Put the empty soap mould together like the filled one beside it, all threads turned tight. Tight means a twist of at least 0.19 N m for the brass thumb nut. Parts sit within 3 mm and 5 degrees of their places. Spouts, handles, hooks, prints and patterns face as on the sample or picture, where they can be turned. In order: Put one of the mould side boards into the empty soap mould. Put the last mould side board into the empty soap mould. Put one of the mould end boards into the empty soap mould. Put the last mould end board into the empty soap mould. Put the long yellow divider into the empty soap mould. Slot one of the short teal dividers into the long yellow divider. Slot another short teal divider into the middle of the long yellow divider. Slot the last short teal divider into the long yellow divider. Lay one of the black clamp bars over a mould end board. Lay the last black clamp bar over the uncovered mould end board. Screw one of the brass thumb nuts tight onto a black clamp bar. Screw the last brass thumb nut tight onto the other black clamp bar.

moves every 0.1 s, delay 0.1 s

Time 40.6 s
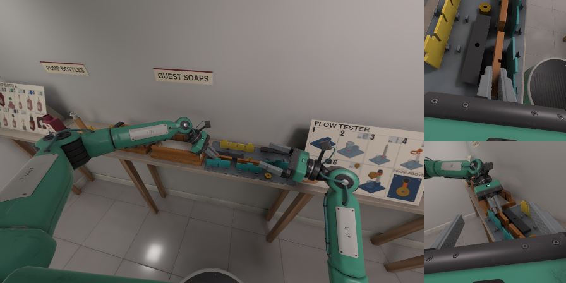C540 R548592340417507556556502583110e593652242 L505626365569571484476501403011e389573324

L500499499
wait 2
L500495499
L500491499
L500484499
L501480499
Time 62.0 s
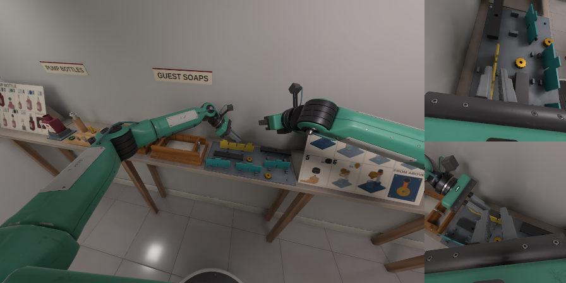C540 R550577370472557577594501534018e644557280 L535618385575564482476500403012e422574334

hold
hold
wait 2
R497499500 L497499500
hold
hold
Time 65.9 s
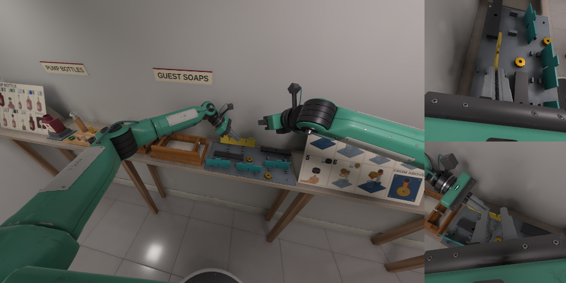C540 R549577370472557577594501534018e644558280 L534616385574565482476501403003e422573334

L487481498
L479478498
L467476499
L457478499e469489494
L451481499e465490491
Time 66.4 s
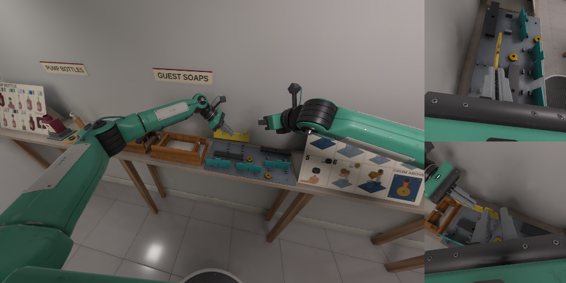C540 R549577370472557577594501534018e644558280 L523606385574565483476501403003e414569333

L449484498
L448488498
L448491498
L447493498
L447496498
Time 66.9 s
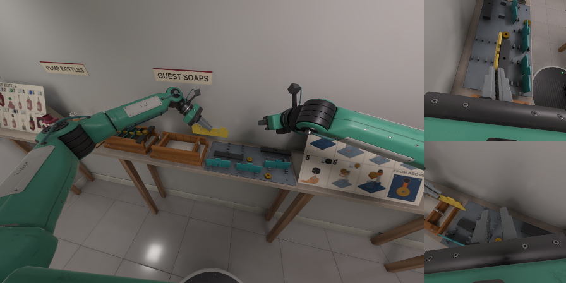C540 R549577370472557577594500534018e644558280 L496599385574565483476501403003e394566326

L447499499e473498485
L448502499
L450505499
L454508498
L463512498
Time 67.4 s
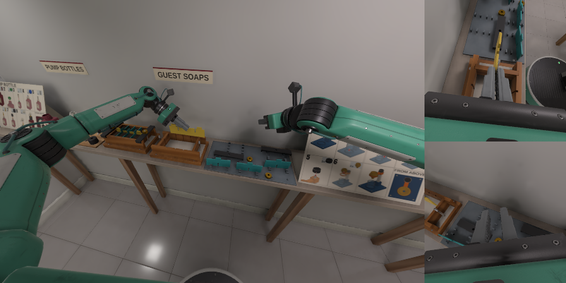C540 R549576370472557577594500534018e644557280 L468600386574565482476501403003e378565317

L476513499
L488513499
L496512499
L500507499
hold
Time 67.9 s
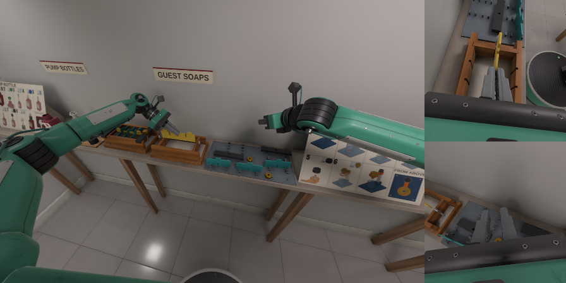C540 R549576370472557577594500534018e644557280 L459606385574565482476500403003e373569313

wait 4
L501498499
hold
hold
hold
L500501499
L500503499
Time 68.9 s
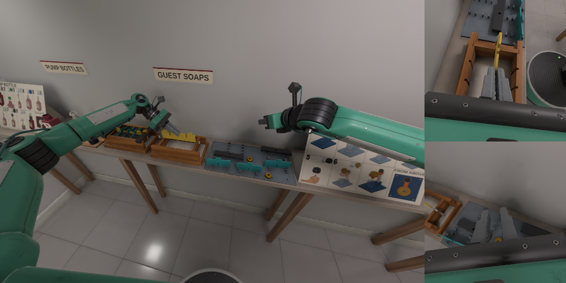C540 R549576370472557577594500534018e644557280 L459607385574565482476500403003e373569313

L501504499
L501504499
L500503499
L500502499
L500501499
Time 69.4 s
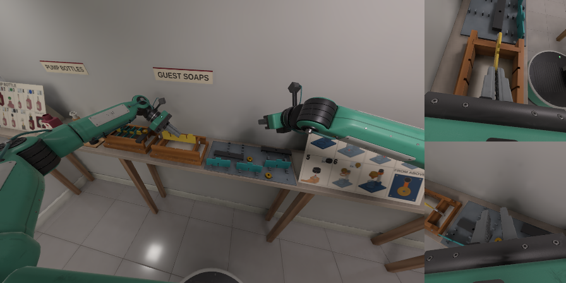C540 R549576370472557577594500534018e644557280 L460609385574565482476500403003e373570313

L499501499
L499501499
L500501499
hold
hold
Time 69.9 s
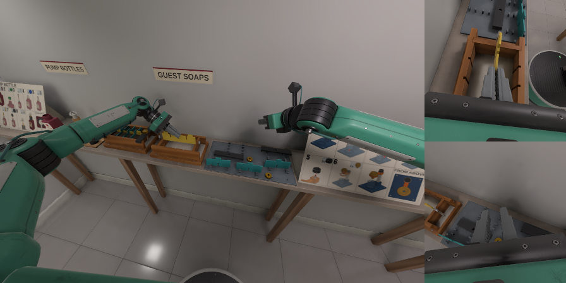C540 R549576370472557577594500534018e644557280 L459610386574565482476500403003e373570313

hold
L500503499
L500508499
L500513499
L500515499
L500516499
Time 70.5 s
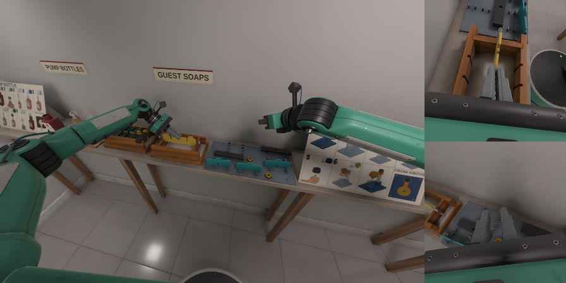C540 R549576370472557577594500534018e644557280 L460614385574565482476501403003e374572313

L500514499e504504502
L500510498
L500505498
hold
hold
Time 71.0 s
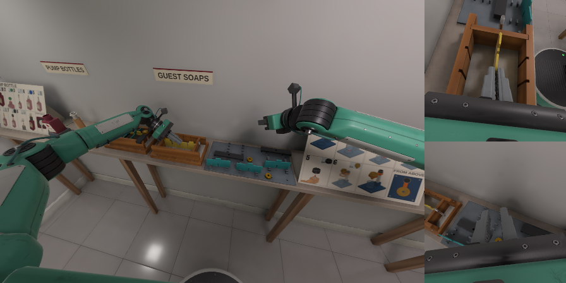C540 R549577370472557577594500534018e644558280 L460621385574565482476501403003e374575313

L500500499500500500510
hold
hold
hold
L500498499
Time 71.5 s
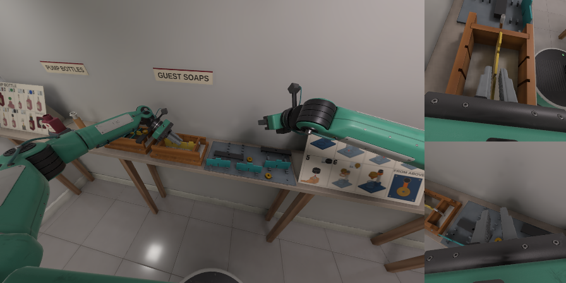C540 R549577370472557577594500534018e644558280 L459621385574565482476500403013e374575313

hold
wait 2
R505497498 L500493499
R511495497 L500487499
R522494497 L502482498
R532495496 L507481496
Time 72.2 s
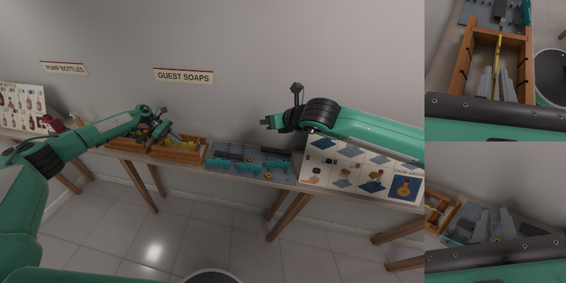C540 R552576370472557577594500534018e645557278 L459619385574565482476501403013e374574313

R537498496 L517484492
R536501496e514499472 L528488487e504498503
R526504497 L538492482e507497506
R515504498 L544494480e510497508
R506503499 L547495479e513498510
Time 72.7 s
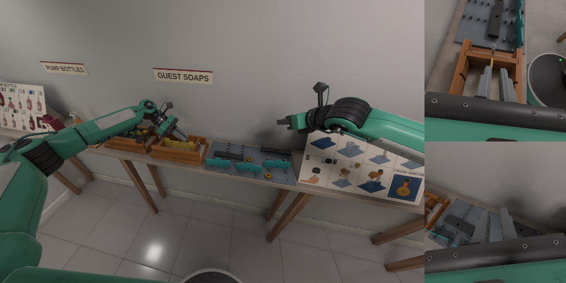C540 R568576369472556578594500534018e652557265 L470612380574565482476501403013e375571314

L548496478500499499500e515501511
L548498477e516501511
L548499477e519499513
L548500478
L548501478500499500500
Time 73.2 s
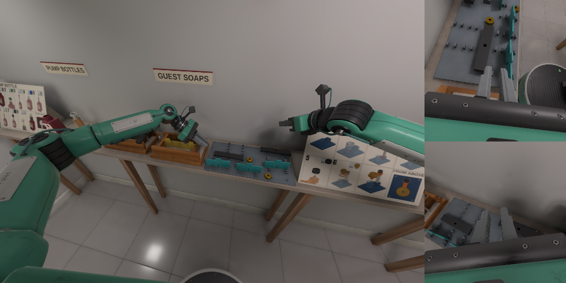C540 R570577369472557577594500534018e653558263 L496611369575564483477501403013e382570320

L548503478
L548503478
L548505478
L546507478e532499514
L539509481e530499512
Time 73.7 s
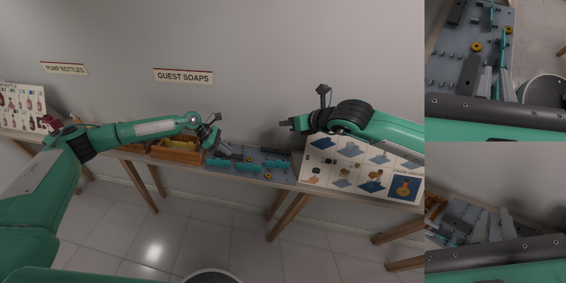C540 R570577369472557577594500534018e653558263 L522613357575565483478501403013e396570327

L531510485500499499500
L520509490
L510507494
L503504497
hold
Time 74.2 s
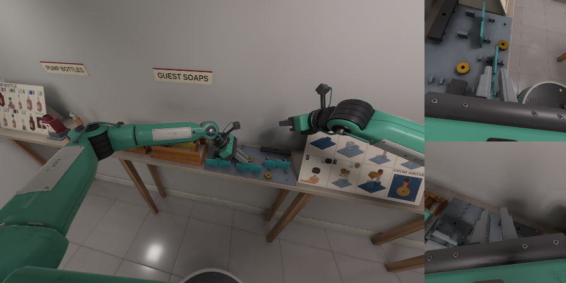C540 R570577369472557577594500534018e653558263 L537617350575564484478501402013e407570331

L499500499
hold
hold
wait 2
L498499499
hold
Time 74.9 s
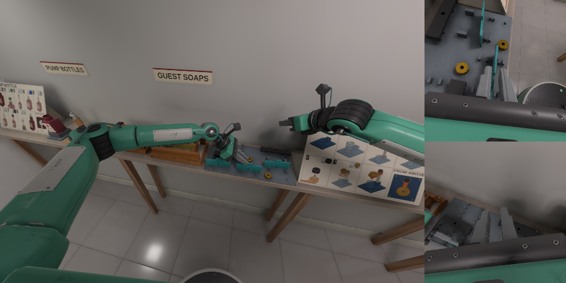C540 R570577369472557577594500534018e653558263 L537618350575564484478501402013e407571331

hold
hold
L499503500
L498509500
L498514500
L499515499
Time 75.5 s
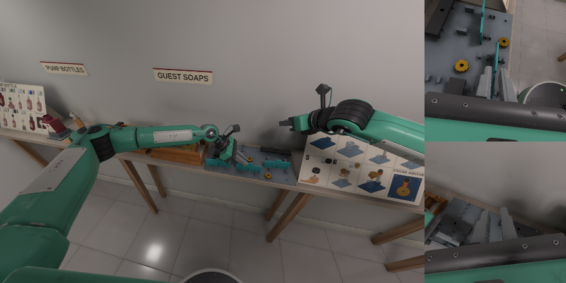C540 R570577369472557577594500534018e653558263 L537621350575564484478501402013e407572331

L499512499
L499507499
hold
hold
L499499499500500501487
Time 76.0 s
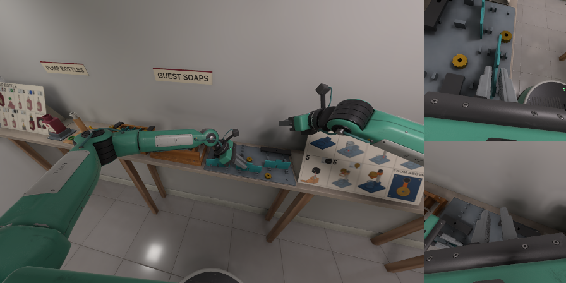C540 R570577369472557577594500534018e653558263 L537626350575564484478501402013e407575330

hold
hold
hold
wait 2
L499495499
L499490499
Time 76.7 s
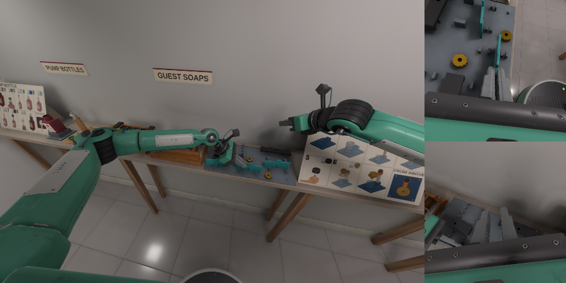C540 R570577369472557577594500534018e653558263 L537626350575565484478500402003e407575331

L499484499
L499480499
L499482499
L499487499
L499494499
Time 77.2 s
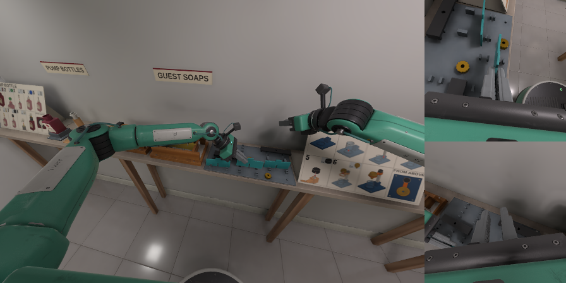C540 R570577369472557577594500534018e653558263 L537618351575565484478500402003e407571331

hold
hold
L496494501500496500500
L492488503500491500500
L483484507500487500500
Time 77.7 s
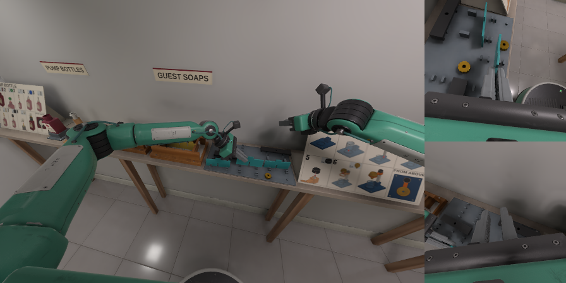C540 R570577369472557577594500534018e653558263 L536616351575565487482500402003e406569331

L474484509500484500500e476471493
L466485512500482500500e472467489
L462486514500481500500e470470486
L459488515500480500500e468473483
L456490515500480500500
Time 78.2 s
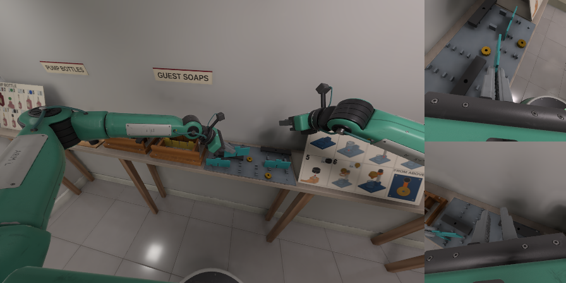C540 R570577369472557577594500534018e653558263 L520608358575565511514500401003e393554326

L454491516500480500500
L453492516500481500500
L453494516500481500500
L452495516500480500500
L452496516500480500500e474505479
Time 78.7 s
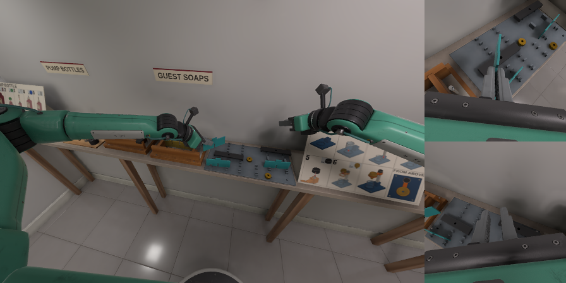C540 R570577369472557577594500534018e653558263 L496605367567565537548501412003e375547315

L452496516500480500500e478503480
L453497516500480500500
L453498516500481500500
L453499515500481500500
L454501514500480501500e486505485
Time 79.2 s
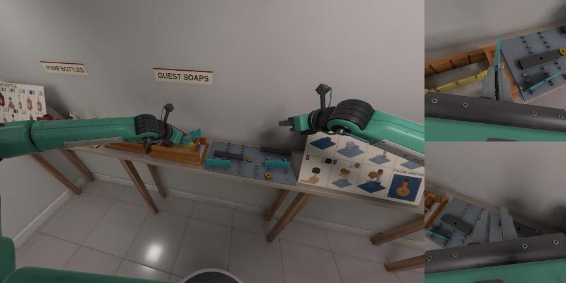C540 R570577369472557577594500534018e653558263 L470603377549565558576501435003e362550303

L457502513500480501500e489504488
L459502513500480500500e491505490
L464504511500480500500e494506494
L471507508500482500500e499506499
L483509504501487500500e501506502
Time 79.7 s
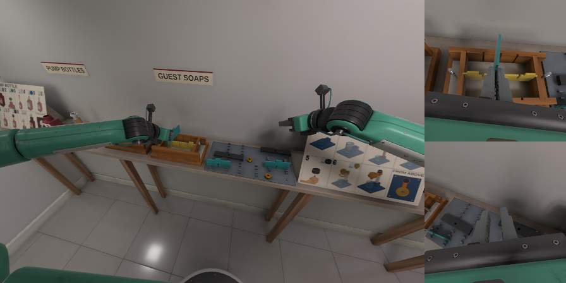C540 R570577369472557577594500534018e653558263 L449606384525565572594501467003e357554297

L492509501501493500500
L498506499
hold
hold
hold
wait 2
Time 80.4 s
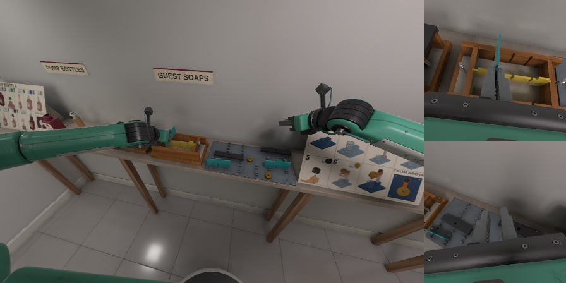C540 R570577369472557577594500534018e653558263 L446609385518565574597501475003e357555297

L501499499
hold
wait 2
L500501499500499500500
L500503500
L500504500499500501500
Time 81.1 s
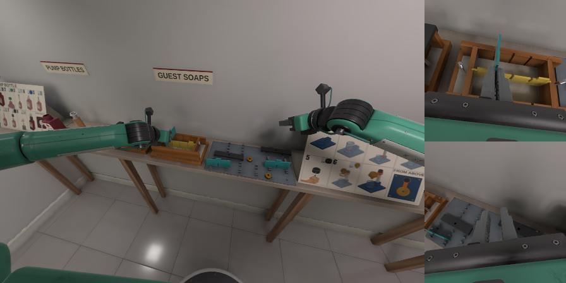C540 R570577369472557577594500534018e653558263 L446609385518565574597501476003e357556297

L500504499
L500503499500500500500
L499502499
L500501499
L501501498
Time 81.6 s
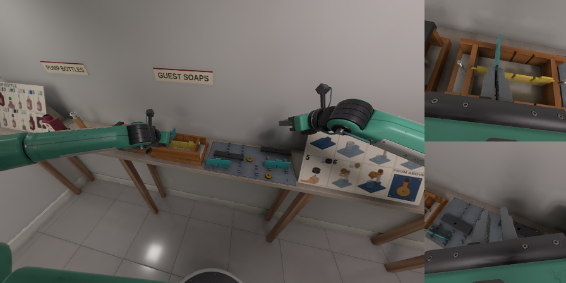C540 R570577369472557577594500534018e653558263 L446611385517565574597501476003e357556298

L501501498
L500501499
hold
L500502499
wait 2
L500500499
L500498499
L500496499
L500494499
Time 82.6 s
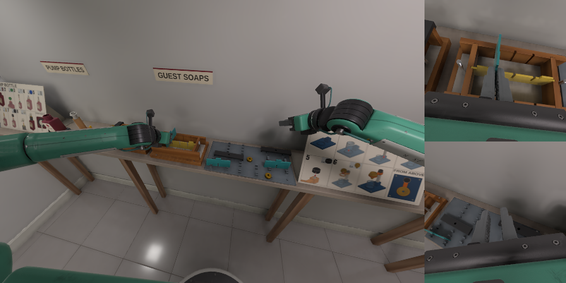C540 R570577369472557577594500534018e653558263 L446611385517565574597501476003e357557298

hold
hold
hold
L499500499
L499500499501501500500
L500501499
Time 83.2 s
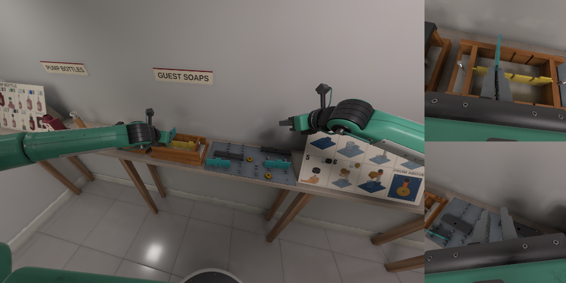C540 R570577369472557577594500534018e653558263 L446610385517565574597501476003e357556298

L500502499
hold
L499501499
L499501499
L500501499
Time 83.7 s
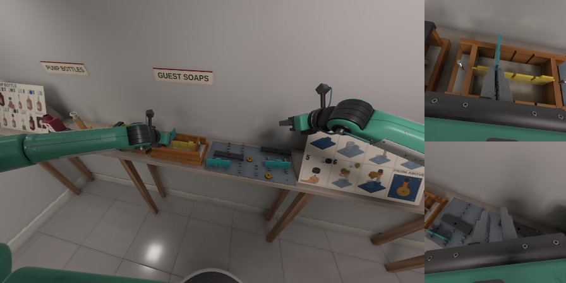C540 R570577369472557577594500534018e653558263 L446611385518565574597501475003e357557297

L500501499
hold
hold
L500503499
L500507499
L500509499
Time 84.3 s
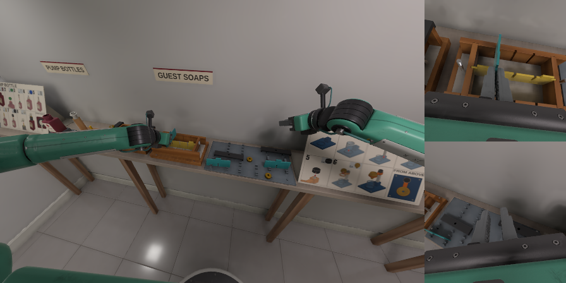C540 R570577369472557577594500534018e653558263 L446612385518565574597501475003e357558298

L500508499
L499505499e501501502
L499502499e503497502
L500501499e501499502
L501501498
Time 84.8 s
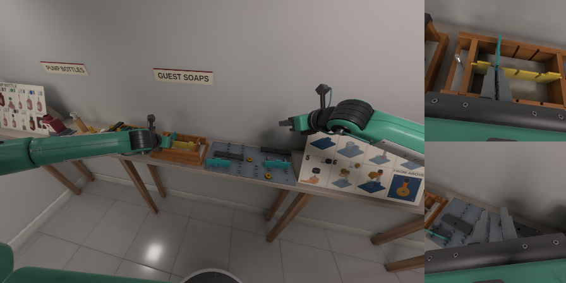C540 R570577369472557577594500534018e653558263 L446617385518565574597501475003e357559298

L500501499
L500501499
hold
hold
hold
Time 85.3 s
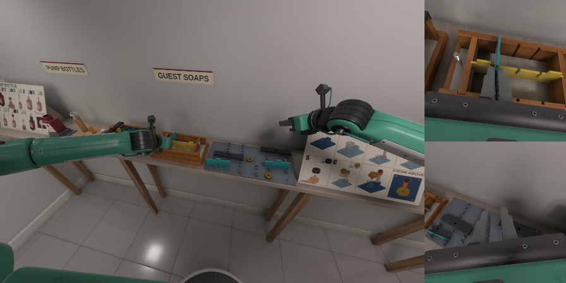C540 R570577369472557577594500534018e653558263 L446618385518565574597501475003e357559298

L500503500500500499500
L500506500
L500509499
L500510499
L500507499
L500503499
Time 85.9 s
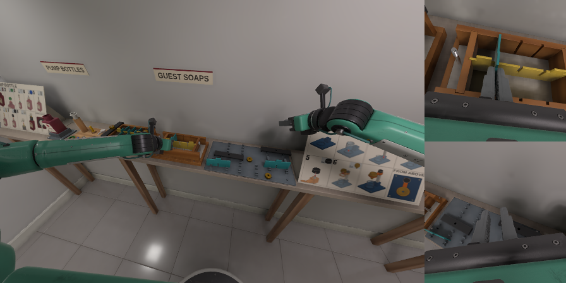C540 R570577369472557577594500534018e653558263 L446621385518565574597501475003e358561298

hold
hold
L500500499499500500510
L500500499499500500509
L499500499500500500500
hold
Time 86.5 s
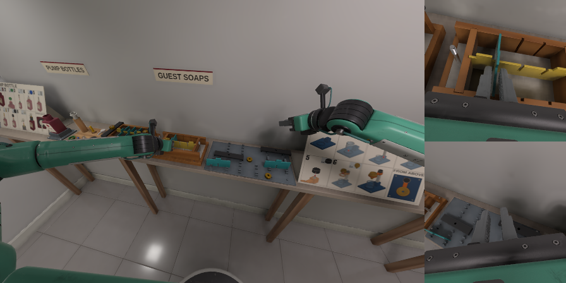C540 R570577369472557577594500534018e653558263 L446622385518565573597500475012e358562299

hold
hold
L500492499
L500486499
Re498500502 L502482498498503500500e500487500
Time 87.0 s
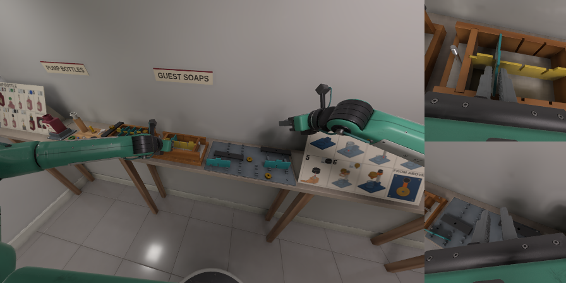C540 R570577369472557577594500534018e653558263 L446622385518565574597501475012e358561298

L505482497496506501500
L511487495494511502500
L518494492493515503500
L524498489492517503500
L527499488492518504500
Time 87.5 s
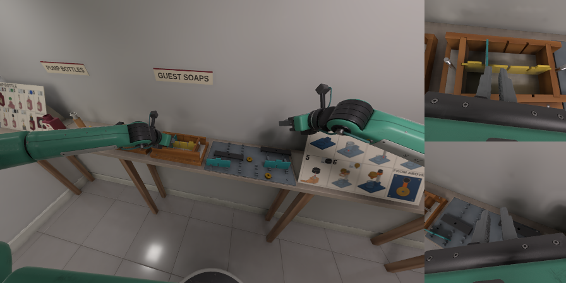C540 R570577369472557577594500534018e653558263 L451615383527571565592501461012e358555299

L530498487494518504500e514486515
L531499486495518504500
L533499485495519503500
L534499485496519503500
L534499486498519502500
